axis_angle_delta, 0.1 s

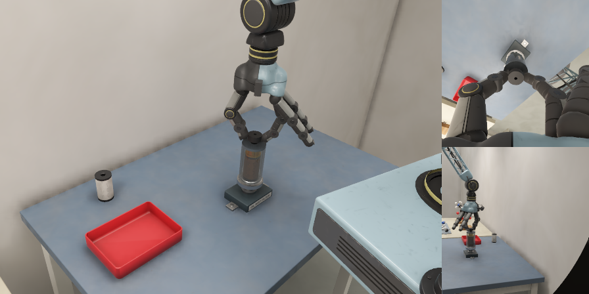R 470 150 995, 0 0 -100, -62 -78 1, 29, tips 0 -26 176, 30 123 159, 0 26 178, -30 123 158. Camera -181 629 1453, 73 -44 -53, -48 -87 5

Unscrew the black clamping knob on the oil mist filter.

position: 0.0 0.0 0.0; rotation: 0.00 0.00 1.00 22.5; gripper: 1.3; thumb: 0.0 1.1 -0.4; index: 0.0 -0.8 0.6; middle: 0.0 -1.8 -0.6; ring: 0.0 -0.7 0.6
